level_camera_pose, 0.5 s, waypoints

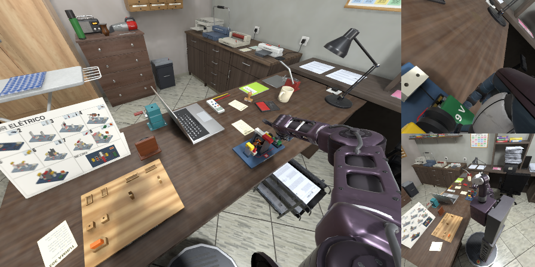R 409 567 495, 0 100 0, 85 0 53, 12, tips 13 22 104, 13 55 106, 6 37 53, -8 36 47, -18 35 43. Base. Head -13 46. Camera 612, 0 72 70, 100 0 0
R602642374500600500585500553012t500500500i500500500m500500500r500500500l500500500 B500500500 E500500

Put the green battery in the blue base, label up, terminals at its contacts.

R602645374500600500585500552000t501516495i501485495r500499501l501499501 E501499
